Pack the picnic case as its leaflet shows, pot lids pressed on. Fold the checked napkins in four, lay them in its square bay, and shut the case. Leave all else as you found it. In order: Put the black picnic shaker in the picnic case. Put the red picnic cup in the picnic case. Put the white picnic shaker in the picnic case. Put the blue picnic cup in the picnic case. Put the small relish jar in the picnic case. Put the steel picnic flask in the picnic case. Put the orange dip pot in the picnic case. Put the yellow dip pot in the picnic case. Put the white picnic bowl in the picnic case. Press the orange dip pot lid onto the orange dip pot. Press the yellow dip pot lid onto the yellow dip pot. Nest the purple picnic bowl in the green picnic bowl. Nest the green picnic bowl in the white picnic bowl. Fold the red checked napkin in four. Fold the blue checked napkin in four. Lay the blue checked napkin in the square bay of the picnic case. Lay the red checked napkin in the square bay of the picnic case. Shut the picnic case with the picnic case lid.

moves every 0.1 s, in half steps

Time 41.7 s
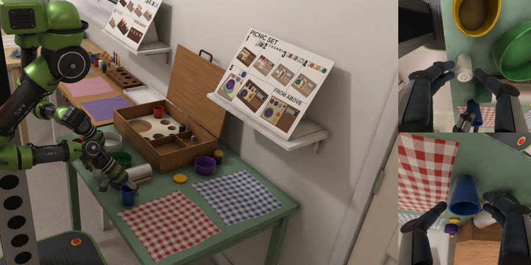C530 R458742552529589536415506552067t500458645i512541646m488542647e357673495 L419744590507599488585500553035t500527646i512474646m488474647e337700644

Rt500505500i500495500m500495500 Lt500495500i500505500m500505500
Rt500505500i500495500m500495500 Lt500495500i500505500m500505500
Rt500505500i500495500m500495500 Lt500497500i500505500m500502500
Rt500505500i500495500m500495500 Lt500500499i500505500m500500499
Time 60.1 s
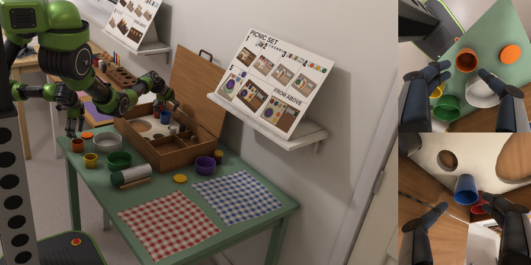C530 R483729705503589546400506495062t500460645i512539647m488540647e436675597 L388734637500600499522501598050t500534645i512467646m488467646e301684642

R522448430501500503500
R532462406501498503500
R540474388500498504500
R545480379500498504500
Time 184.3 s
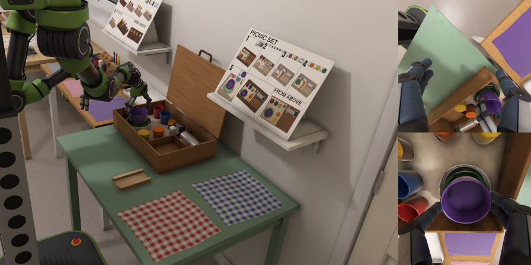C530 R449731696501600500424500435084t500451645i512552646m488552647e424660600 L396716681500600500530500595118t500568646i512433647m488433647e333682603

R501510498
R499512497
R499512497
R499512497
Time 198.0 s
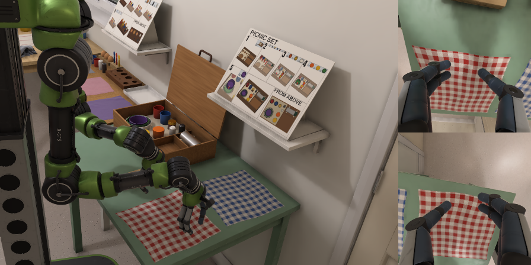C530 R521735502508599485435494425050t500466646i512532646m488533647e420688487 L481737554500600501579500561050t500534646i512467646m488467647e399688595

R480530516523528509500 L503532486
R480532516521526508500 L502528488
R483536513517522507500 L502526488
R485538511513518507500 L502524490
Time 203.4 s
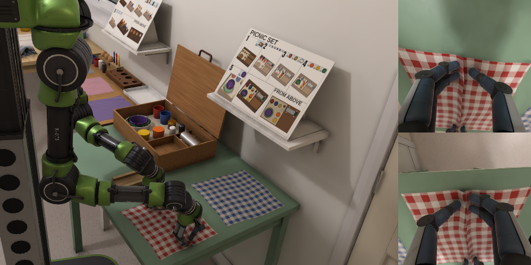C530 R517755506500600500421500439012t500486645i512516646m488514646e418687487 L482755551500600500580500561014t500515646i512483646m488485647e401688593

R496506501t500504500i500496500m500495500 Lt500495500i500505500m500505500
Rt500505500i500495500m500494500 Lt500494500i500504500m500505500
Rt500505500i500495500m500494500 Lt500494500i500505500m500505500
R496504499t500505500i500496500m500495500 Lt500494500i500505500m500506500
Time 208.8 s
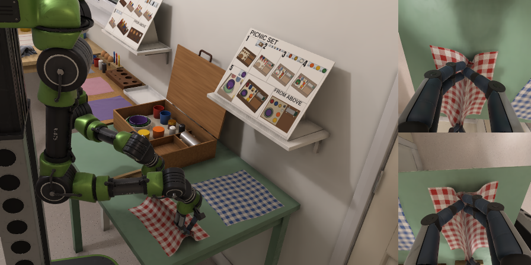C530 R516742505500600500421500439000t500491645i512504646m488504646e416687486 L481741550500600499580500561000t500506645i512494647m488494647e400688594

R493462495500500500500 L490466498
R493460495 L490464498
R493460495 L491462496
R493460495 L491462496
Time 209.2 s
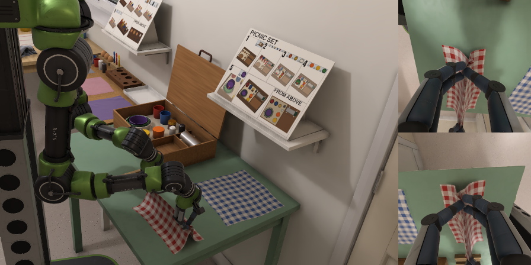C530 R515735504500600500421500439000t500491645i512504646m488504646e415687487 L480735549500600499580500561000t500506645i512494647m488494647e400688594

R491460494 L491462496
R491460494 L491462496
R491460496 L491464496
R493464496 L493468496
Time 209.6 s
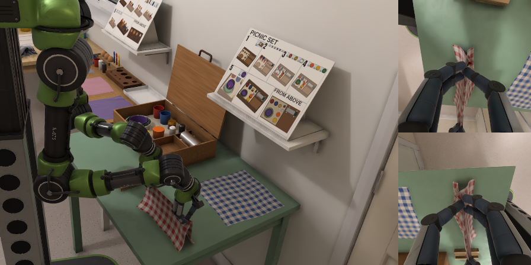C530 R513728503500600500421500439000t500492645i512504646m488504646e414687487 L479728548500600500580500561000t500506645i512494647m488494647e401688593

R495470497 L492472498
R496478497 L494478499
R496482497 L496484499
hold
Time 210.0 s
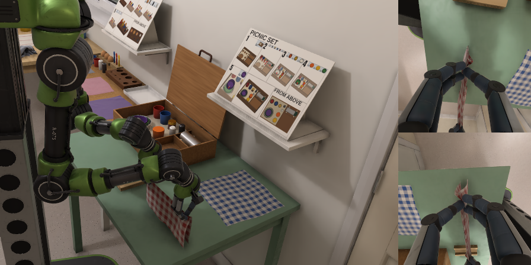C530 R513724503500600500421500439000t500492645i512504646m488504646e415687487 L478724548500600500580500561000t500506645i512494647m488494647e401688593

L496496499
hold
hold
hold
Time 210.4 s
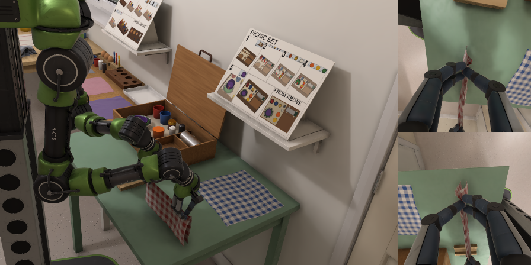C530 R513724503500600500421500439000t500492645i512504646m488504646e415687487 L478724548500600500580500561000t500506645i512494647m488494647e402688593

hold
hold
hold
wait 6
R502502502498500502500 L501504504500500502500
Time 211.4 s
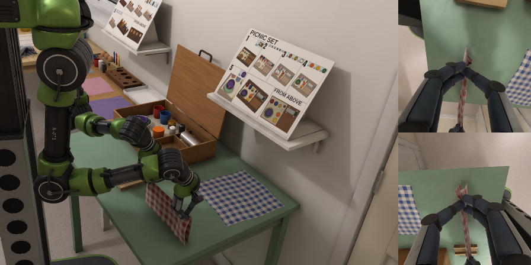C530 R513724503500600500421500439000t500492645i512504646m488504646e415687487 L478724548500600500580500561000t500506645i512494647m488494647e402688593

R507508505497500504500 L505510507497500504500
R512516511495500505500 L512516513495500507500
R518522514495500507500 L517522516492500509500
R521526518492500509500 L521526518492500509500
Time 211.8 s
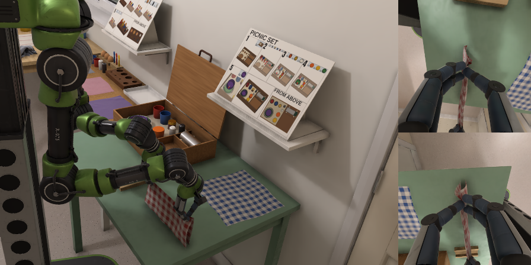C530 R515726504497600497421496439000t500492645i512504646m488504646e418687487 L480726549496600497580505560000t500506645i512494647m488494647e402688592

R522530521492500511500 L522530521492500511500
R524532521489500512500 L524532523492500511500
R526532522491500513500 L524532523492498511500
R526530522492500511500 L526532524492500511500
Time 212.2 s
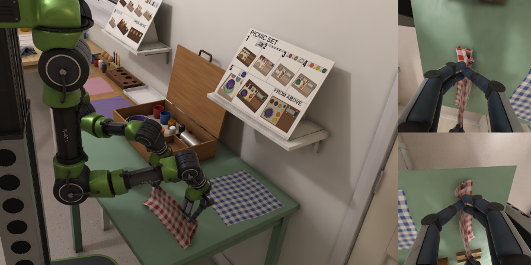C530 R520733508488599491422485440000t500492645i512504646m488504646e427688487 L485733553488599491579515560000t500506645i512494647m488494647e404688591

R526530522492500511500 L526530522490500510500
R526528522492500509500 L526530524490500510500
R526528522492500509500 L526530524492500511500
R526528522492500509500 L528530524492500509500
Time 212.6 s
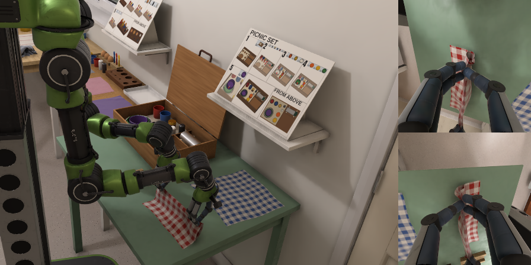C530 R525738512482597486423477441000t500492645i512504646m488504646e436688489 L490739557481597486577524559000t500506645i512494647m488494647e408688590

R526528522492500511500 L528528524492500509500
R528528524492500511500 L528528524492500509500
R528526524492500509500 L528528524492500509500
R528526524492500509500 L527528526492498509500
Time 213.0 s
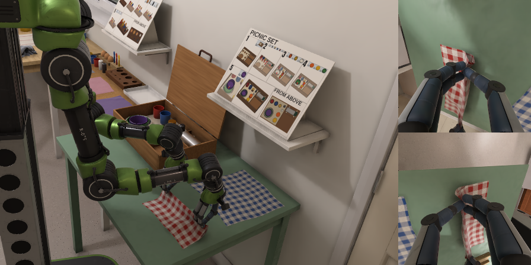C530 R529743515476595482425470442000t500492645i512504646m488504646e446686492 L495743560476595482576530557000t500506645i512494647m488494647e414687589

R528526524492500509500 L527526526492498509500
R528526522492500509500 L528526524492500509500
R528524522492500509500 L528526524492500509500
R524522521495500507500 L524524521494500509500
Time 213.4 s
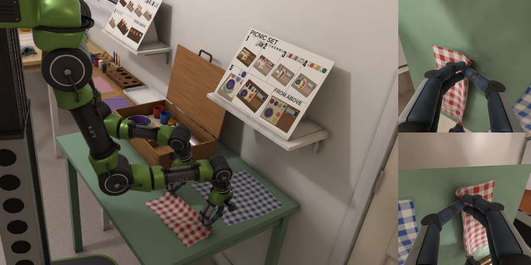C530 R535749520469592476427461444000t500492645i512504646m488504646e456684496 L501749565469592476573539556000t500506645i512494647m488494647e420686589

R521518518495500505500 L521518518495500507500
R514514513497500504500 L515512515
R509508508497500504500 L510508510498500502500
R503504505
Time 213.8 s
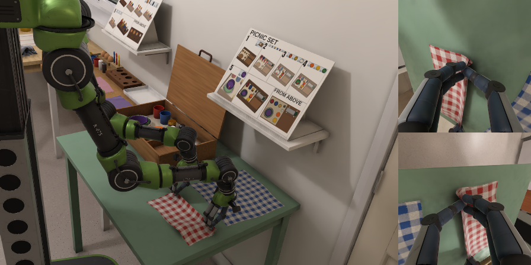C530 R538751522466591474428458445000t500492645i512504646m488504646e462681499 L504751567466591474572542555000t500506645i512494647m488494647e425685589

R502500502
L498500502500500500500
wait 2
Rt500512494i500492496m500492496 Lt500487493i500510495m500510495
Rt500500498i500503499m500503499 Lt500500497i500499498m500499498
Rt500487501i500516501m500516501 Lt500515500i500486500m500486500
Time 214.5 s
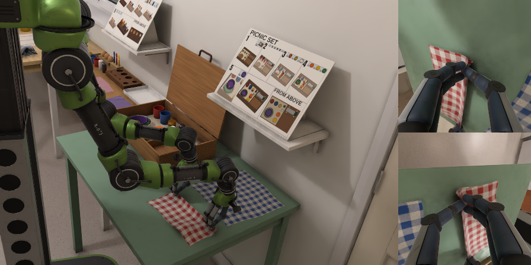C530 R538752522466591474428458445000t500491644i512505646m488505646e463681499 L504752567466591474572542555000t500506645i512493646m488493646e426684589

Rt500482501i500520501m500520501 Lt500520500i500482500m500482500
Ri500517501m500518501 Lt500518502i500484501m500483501
Rm500509500 Lm500491500
Lt500503500
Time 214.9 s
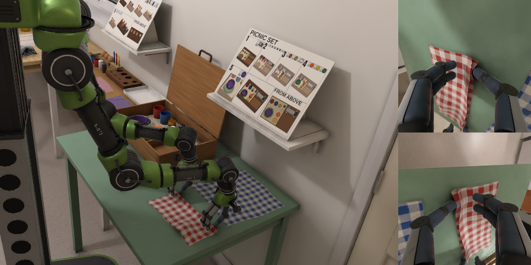C530 R538751522466591474428458445033t500474645i512524647m488524647e463681499 L504752567466591474572542555033t500526646i512476647m488476647e426684589

Ri500501500
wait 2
R504492503 L504492503
R509486506 L511484506
R514478511 L516478511
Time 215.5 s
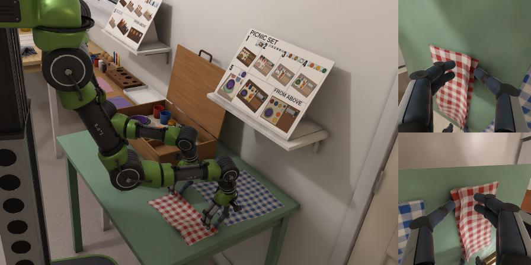C530 R539751523466591474428458445034t500474645i512525647m488525646e464681500 L505751568466591474572542555034t500526645i512475647m488475646e426684589

R516476513500500498500 L520476514
R523476517503500496500 L527476520503502496500
R529478520503502495500 L536476526505502493500
R537478528506502491500 L546478534508504489500
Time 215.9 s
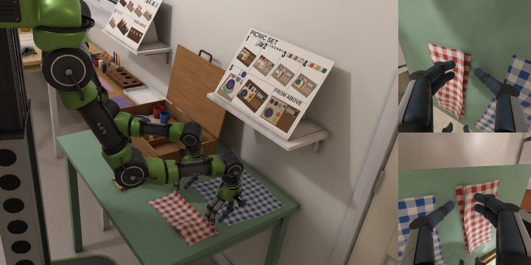C530 R543747525468591475428459444034t500474645i512525647m488525646e467679501 L509747570467591475573541555034t500526645i512475647m488475646e430683589

R544480533509504485500 L553482539511504486500
R551482539514504482500 L561484543512504482500
R557484542514504480500 L564484546514506480500
R561484543514504480500 L566484546514506480500
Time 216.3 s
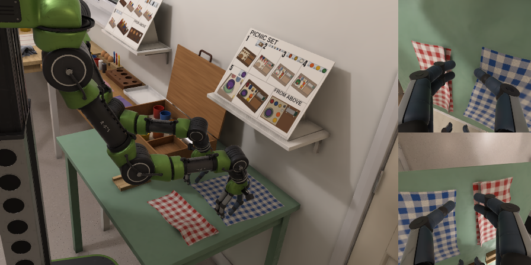C530 R553744532476596482423471444034t500474645i512525647m488525646e471677503 L521744579476596483578529555034t500526645i512475647m488475646e435681590

R561484543515504478500 L566484546514506480500
R559484542515504478500 L566486548514506480500
R555484542514504480500 L564486546512506480500
R550486536514504482500 L557486542512506482500
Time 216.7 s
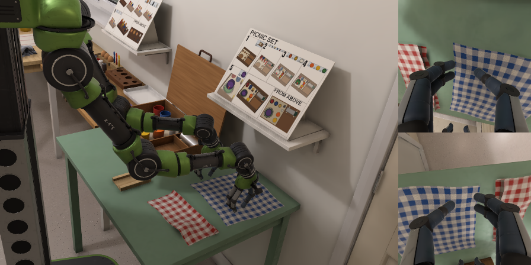C530 R563742539487599490419484444034t500474645i512525647m488525646e476674505 L533742586486599491582517554034t500526645i512475647m488475646e440679590

R543486531511504484500 L550486537511504484500
R536488526509502487500 L541490531509502485500
R528490522508502489500 L536490526509502487500
R525492519506502489500 L529492520506502489500
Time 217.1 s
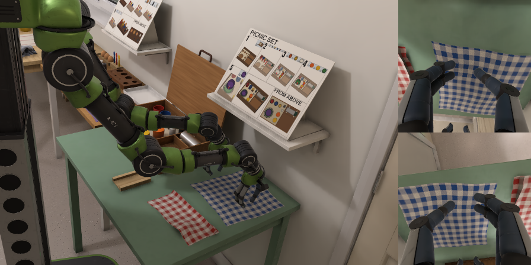C530 R573739545496600497417495445034t500474645i512525647m488525646e479671507 L543740593496600497585505553034t500526645i512475647m488475646e444677591

R519494516506502491500 L523494517505502493500
L514494511503502495500
hold
R500498500
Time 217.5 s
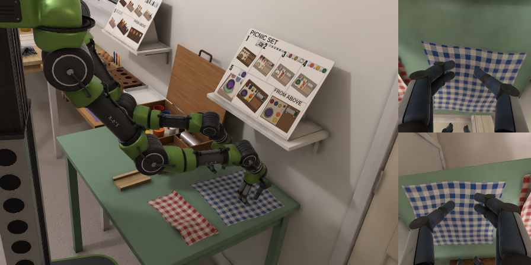C530 R575739548500600500416500445034t500474645i512525647m488525646e480671507 L547739595500600500586500552034t500526645i512475647m488475646e445677591

hold
hold
R498500500 L498500500
R498508500e504508501 L498510500e506508501
R498524500e504524501 L498526500e506524501
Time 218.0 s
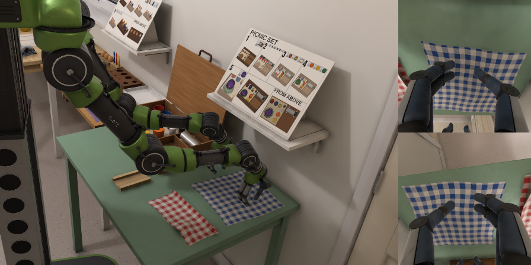C530 R576739547500600500416500445034t500474645i512525647m488525646e480671507 L547739595500600500586500552034t500526645i512475647m488475646e445677591

R498538500e504538501 L498540500e504540501
R498544500e504544501 L498542500e504544501
R498536500e504536501 L498534500e504538501
Re504520501 L498520500e504520501
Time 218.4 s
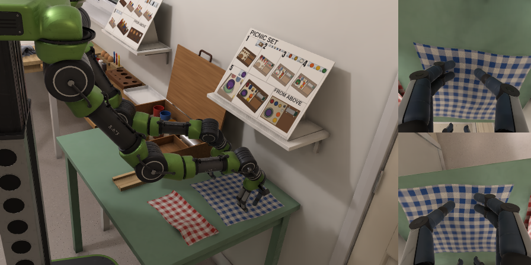C530 R576747547500600500416500445034t500474645i512525647m488525646e480679507 L547747595500600500586500552034t500526645i512475647m488475646e445685591

hold
hold
hold
hold
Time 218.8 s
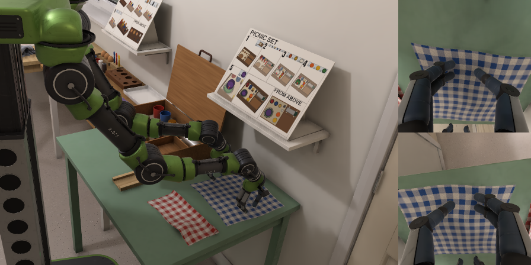C530 R575748547500600500416500445034t500474645i512525647m488525646e480680507 L547748595500600500586500552034t500526645i512475647m488475646e445686591

hold
R509506506t500503500i500497500m500497500 L507504507t500497500i500503500m500503500
R518512510i500497499 L515508515t500497499i500503499
R526514513i500497500 L520512520t500498500i500503500
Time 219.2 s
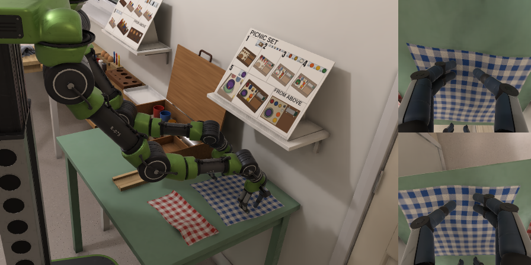C530 R578749548500600500416500445030t500476645i512523646m488522646e483678508 L548749597500600500586500551029t500524645i512477646m488477646e447685592

R524516513t500504499i500496499m500497499 L520516520t500496499i500504499m500503499
R520520512t500509497i500493498m500493498 L519520516t500500501i500501500m500501500
R515522509t500500501i500501500m500500501 L514522511t500497499i500502499m500503499
R509514506m500502501 L509516508t500501501i500499501m500500501
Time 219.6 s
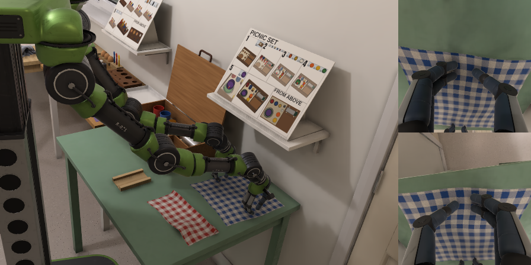C530 R582753551500600500416500445023t500480645i512520646m488519646e489672511 L552753600500600500586500552025t500522645i512480646m488479646e451682593

hold
Ri500501501
R496498499t500499500m500501500
hold
